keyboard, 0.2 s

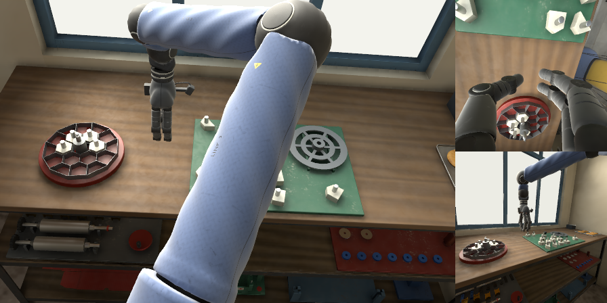R -124 852 837, -1 99 -13, 1 -13 -99, 28, tips 0 -27 177, 15 24 178, -15 24 178. Base. Camera 986, 6 74 67, 100 -7 0

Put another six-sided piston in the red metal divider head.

> d54 w1
